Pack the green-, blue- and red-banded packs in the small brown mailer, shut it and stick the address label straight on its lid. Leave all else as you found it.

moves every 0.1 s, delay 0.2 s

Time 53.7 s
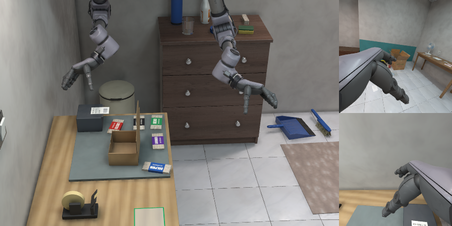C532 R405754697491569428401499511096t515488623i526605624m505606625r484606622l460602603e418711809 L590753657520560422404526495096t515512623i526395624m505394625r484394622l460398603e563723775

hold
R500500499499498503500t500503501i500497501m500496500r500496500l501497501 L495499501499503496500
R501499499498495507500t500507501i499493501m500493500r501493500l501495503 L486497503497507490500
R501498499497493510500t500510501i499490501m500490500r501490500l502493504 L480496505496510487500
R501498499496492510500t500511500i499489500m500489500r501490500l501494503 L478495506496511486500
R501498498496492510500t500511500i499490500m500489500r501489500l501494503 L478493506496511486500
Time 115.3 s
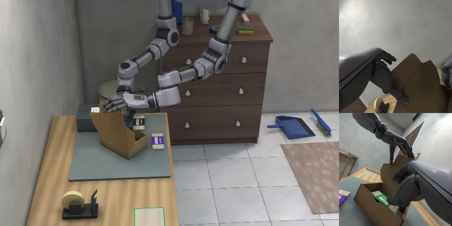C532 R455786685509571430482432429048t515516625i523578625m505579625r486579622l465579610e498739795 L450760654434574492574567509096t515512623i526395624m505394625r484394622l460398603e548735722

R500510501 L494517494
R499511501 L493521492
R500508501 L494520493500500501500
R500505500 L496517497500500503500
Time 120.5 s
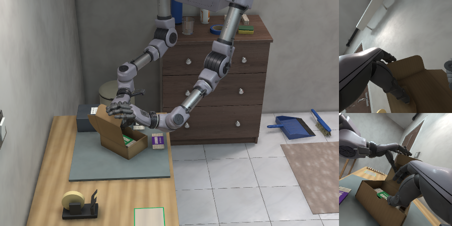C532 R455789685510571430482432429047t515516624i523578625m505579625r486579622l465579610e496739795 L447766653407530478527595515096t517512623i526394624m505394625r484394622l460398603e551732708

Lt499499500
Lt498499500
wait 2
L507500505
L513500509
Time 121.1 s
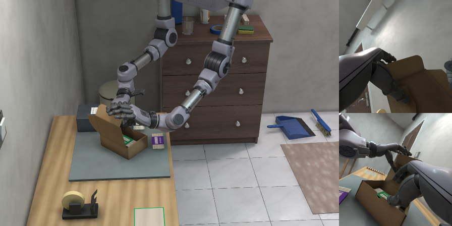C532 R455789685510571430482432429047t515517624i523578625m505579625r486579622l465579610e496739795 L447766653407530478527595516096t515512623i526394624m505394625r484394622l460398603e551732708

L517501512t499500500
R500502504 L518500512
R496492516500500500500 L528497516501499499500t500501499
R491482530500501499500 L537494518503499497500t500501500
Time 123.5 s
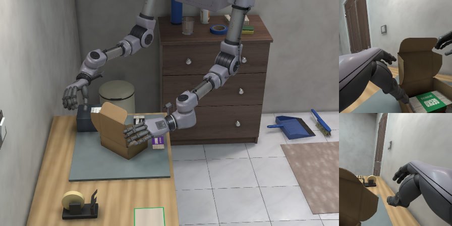C532 R409768681515567428449443436048t515515624i523578625m505579625r486579622l465579610e467736789 L467784654421562504547556568096t515512623i526394624m505394625r484394622l460398603e564739725

R499501501
hold
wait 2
R503505492 L499505500
R505510484500501500500 L499509500500501500500
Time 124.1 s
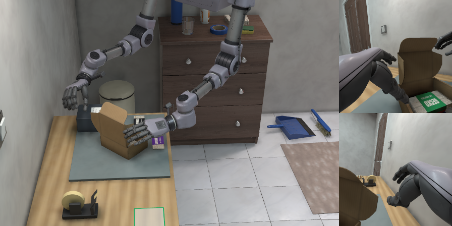C532 R409769681515567428449443436048t515515624i523578625m505579625r486579622l465579610e467736789 L467784654421562504547556568096t515512623i526394624m505394625r484394622l460398603e564739725

R505512480 L500508498
R506512482500501500500 L500506498
R514508493
R523506504500499500500
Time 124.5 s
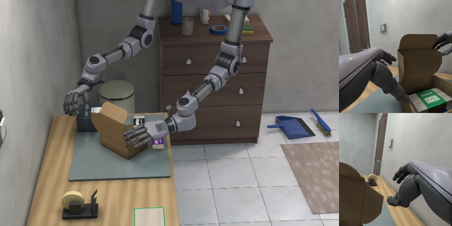C532 R411773673515567427448443437048t515515624i523578625m505579625r486579622l465579610e467734782 L466787653421562505548556568096t517513623i526394624m505394625r484394622l460398603e564738722

R527506511501496501500 Lt497499500
R526505510501493501500
R523504504503488502500t502500500 L499502502t496500500
R521503499505485504500
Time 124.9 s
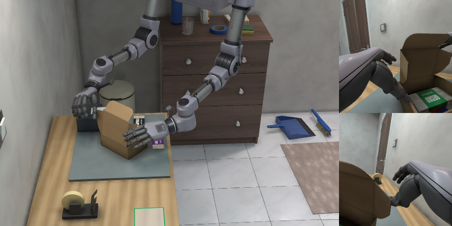C532 R420775676517568428451443434048t514515624i523578625m505579625r486579622l465579610e473736785 L467787653422562506549555568096t517512623i526394624m505394625r484394622l460398603e564738722

R520502497505485505500
R521501499504486505500 Lt496500499
R520502502502488505500t502499501 Lt496500500
R519503505500491505500 Lt495500500
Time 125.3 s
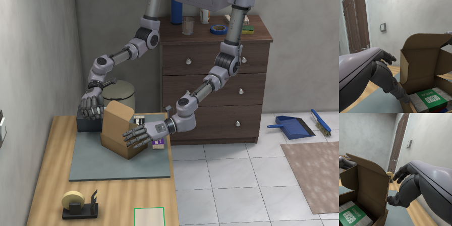C532 R431777676527574439473445421047t514516624i523578625m505579625r486579622l465579610e474736784 L466787653422562506549555568096t516512623i526394624m505394625r484394622l460398603e564738722

R516507509498494505500t503499501
R512510511495496505500 Lt496501499
R510512512493497505500
R509512511493497505500
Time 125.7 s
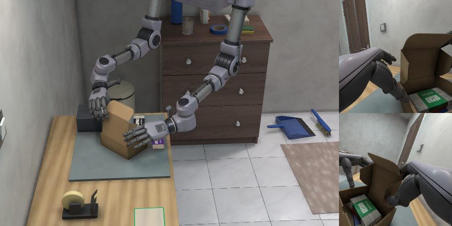C532 R438780679527574439486441421049t516515625i523579625m505579625r486579622l465579610e476737787 L466787653422562506549555568096t515511623i526394624m505394625r484394622l460398603e564738722

R509514510492497505500
R506515509492498504500
R499514507494499503500t500501500i500498501
R493512504496499503500
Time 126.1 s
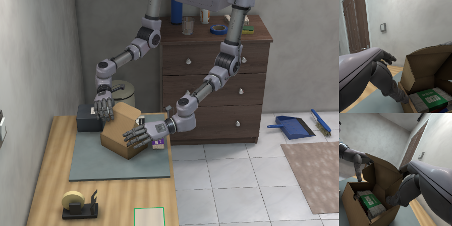C532 R441785683524569432493431428049t516515625i523580625m505579625r486579622l465579610e475738792 L466787653422562506549555568096t515512623i526394624m505394625r484394622l460398603e564738722

R494507501t499501499i500497500
hold
Ri500496499
hold
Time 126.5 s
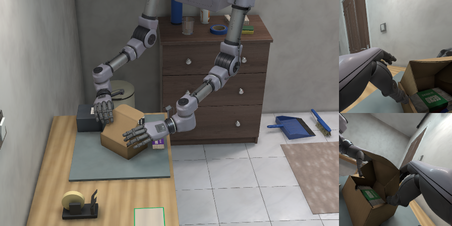C532 R439788684523567429496428431049t515515624i523580626m505579625r486579622l465579610e471737791 L466787653422562506549555568096t515512623i526394624m505394625r484394622l460398603e564738722

R499500501
Lt498494502i500501500m500501500r500501500l500501500
R499503501499500500500 Lt500489502i500504501m500505500r500505500l501503502
R499507501497500500500 L500501502t500486502i499507501m500508500r501508500l501505503
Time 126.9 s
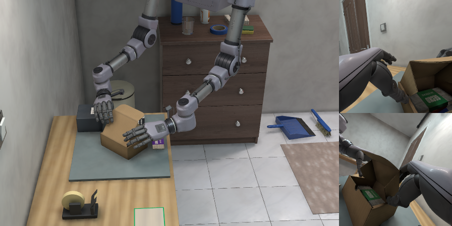C532 R439788684523567429496428431049t515515624i523579625m505579625r486579622l465579610e471737791 L466787653422562506549555568096t515512623i526395624m505394625r484394622l460398603e564738722

R498506501497500500500i500497500 L502492501498504498500t500486501i499509501m500510500r501510500l502507504
L507479499498510495500t500490500i499511500m500511500r501510500l502507503
Rt498496501i500496500 L510473500497512493500t500490500i499511500m500511500r501511500l502507503
Rt497495501 L509473505496511493500t500490500i499510500m500511500r501511500l502508502
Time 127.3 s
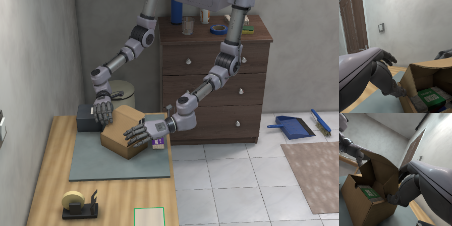C532 R438789684523564427495426433044t517519624i523579625m505579625r486579622l465579610e468736790 L468783654425565510555554563076t515496625i525405626m505405625r485405622l462406607e565739723

R501502500500500501500t497494501 L506474510496511493500t500494500i499510500m500511500r501511500l502509502
Rt497493501 L506473511496512493500t500495500i499511500m500511500r501511500l502510501
Rt497492501 L505473511496512493500i500504500m500505500r500505500l501505500
Rt497491501 L504475511496511493500i500504500m500505500r500505500l501504500
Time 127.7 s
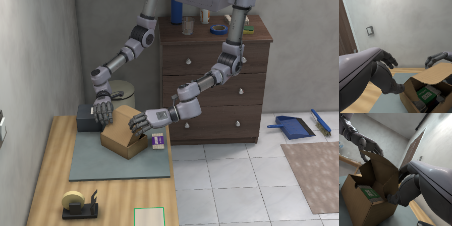C532 R438789684523564427496426433044t516519624i523578626m505579625r486579622l465579610e468736790 L472772657435574518571550549054t515487625i524419626m505419625r486418622l464417610e566739724

Rt496491501 L499479514495513494500t500497500i500503500l501504500
Rt496490500i500498499 L494486518495514494500t500500499i500502500m500501500
Rt496489500 L488496521495514494500t501490498i500506499m500503499
L484505521496513496500t500499500i500501500m500501500
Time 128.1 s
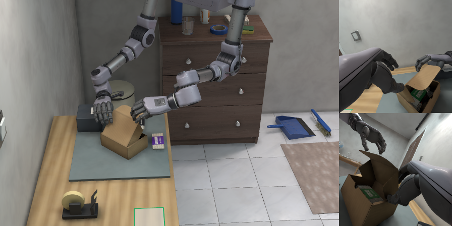C532 R439789684523565427496426433044t516519625i523577625m505579625r486579622l465579610e469736790 L472763664447581524584545531046t515484625i523423626m505423625r487423622l465422610e563739725

Rt496488500i500499500 L482508521495513496500t500494500i500504500m500502500
Rt495488500 L483509521495512496500t499503500i500498500m500499500
Rt495487500 L488505515497508498500t500502500
Ri500499500 Lm500499500
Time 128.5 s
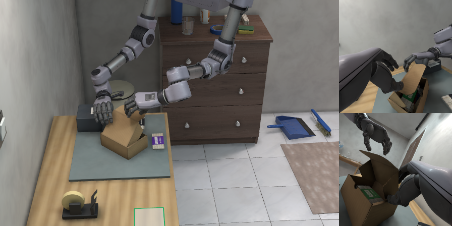C532 R439789684523565427496426433045t516518624i523577625m505579625r486579622l465579610e469736790 L465766673457586527590541511039t515479624i523426625m505424625r487423622l466423610e552737727

Rt495486500
Rt495486500
Rt495485500i500500501 L500501500
L499504499
Rt494484500 L498509497
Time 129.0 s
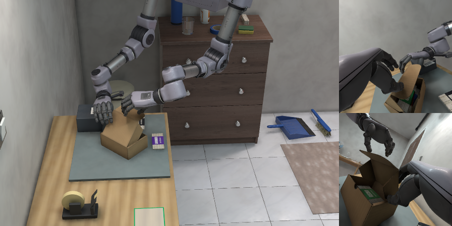C532 R439789684523564427496426433045t516518624i523577625m505579625r486579622l465579610e469736790 L464767674458587527591541508044t515482624i523424625m505423625r487423622l466423610e551736727

L498512497
Rt494483499i500500499 L500513499
L500514500
L499514500t499501500
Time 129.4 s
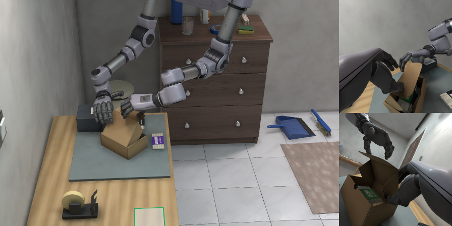C532 R439789684523564427496426433046t516517624i523578626m505579625r486579622l465579610e469736790 L463770673458587527591541508044t516482624i523424625m505423625r487423622l466423610e551736726

Rt494482500 L498513498t498501500
L498512497
L500513500t497500500
L502513503
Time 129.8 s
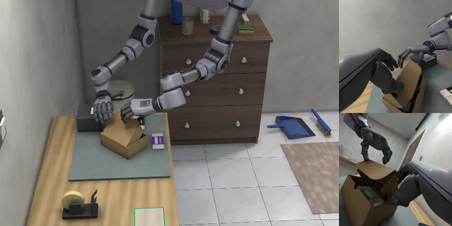C532 R439789684523564427496426433046t515517624i523578625m505579625r486579622l465579610e469736790 L463776673458587527591541508045t517483624i523424625m505423625r487423622l466423610e551736724

Rt494482499 L503514505t496500500
L503515505
L503516504
L503516503t496499500
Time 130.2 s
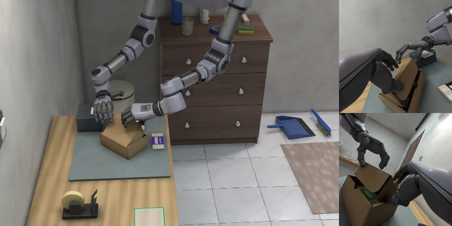C532 R439789684523564427496426433046t515517625i523578625m505579625r486579622l465579610e469736790 L464782674459587527591541508045t516483624i523424625m505423625r487423622l466423610e552736725

Rt495481498 L502515503
L502515503
L501510501
Rt495483499 Lt496498500
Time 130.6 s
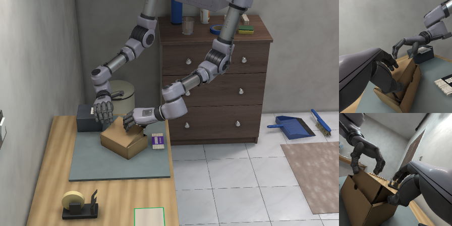C532 R439789684523564427496426433047t515517624i523578625m505579625r486579622l465579610e469736790 L465788676458587527591541509045t516484624i523424625m505423625r487423622l466423610e553736724

Rt495484499
Rt495485499
Rt496486499 Lt496498500
Rt496487499 L500500500
Rt496488499 L503501504
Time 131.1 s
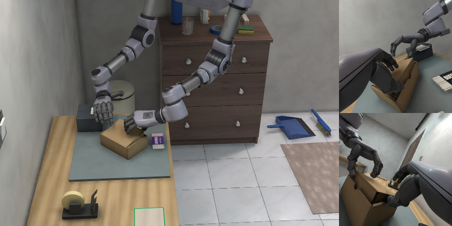C532 R439789684523564427496426433047t515516623i523578625m505579625r486579622l465579610e469736790 L465790676459587527591541509045t515483625i523424625m505423625r487423622l466423610e553736724

Rt496489499 L506503508
Rt497490499 L505506507500500500500
L503510504
L501513503t501503500
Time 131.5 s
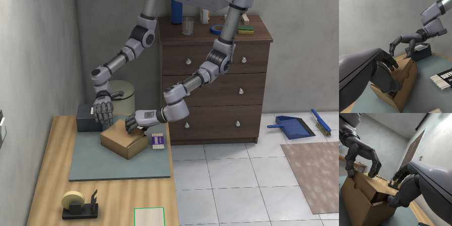C532 R439789684523564427496426433047t515516622i523578625m505579625r486579622l465579610e469736790 L467791678458587527591541509040t511479624i523424625m505423625r487423622l466423610e555737726

Rt498491500 L500515505t501506500
L500518507t500509501
L499519507t499512502
Rt498492501 L498518508t498515503
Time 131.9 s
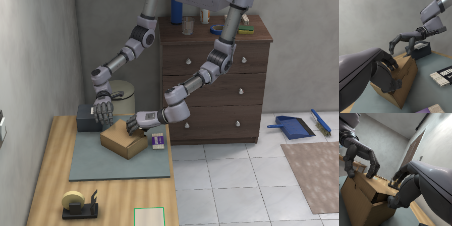C532 R439789683523565427496426433048t514515621i523578625m505579625r486579622l465579610e468736790 L468793677459587526591540508036t515474622i523424625m505423625r487423622l466423610e555737726

Rt499493501 Lt497518504m500502500
L498517510t495520504m500503500
Rt499494501 Lt495522504
L498516510t494524503m500503500
Rt499495501 L497510509t493526503m500503500
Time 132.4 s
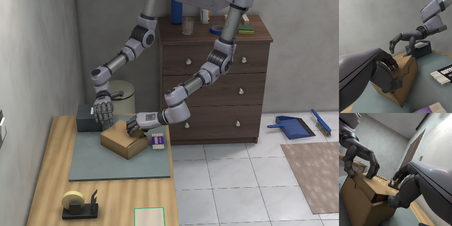C532 R439789683523565427496426433047t515516621i523578625m505579625r486579622l465579610e468736790 L468793676459587526591540508035t518473621i523424625m505422625r487423622l466423610e555737725

Rt499495501 L497503508t492527503
Rt499495501 L498497505t493527502m500501500
L500495502t494524500m500499500
Rt498494501 L504496503m500498500
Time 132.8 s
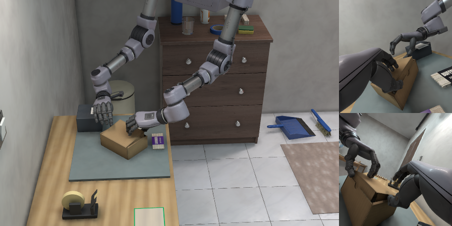C532 R438790684523565427496426433045t516518622i523578625m505579625r486579622l465579610e468736790 L466791677459587527591540508042t515481625i523424625m505425625r487423622l466423610e554737726

L504497505t501496499
Rt499493502 L504499506t504484500
L503500505t505483500
L502502504
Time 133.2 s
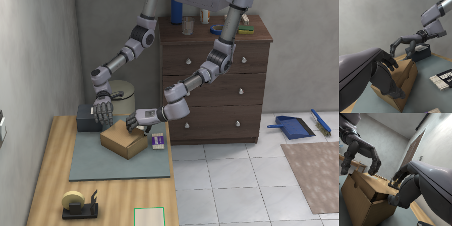C532 R438789684523565427496426433045t515518622i523578625m505579625r486579622l465579610e468736790 L468790678459587527591540509059t511497625i523424625m505424625r487423622l466423610e556738728

Rt499492502 L501504502t501495500
L500504501
Rt499491501 L500504500t500499500
Rt499490501 L500506500
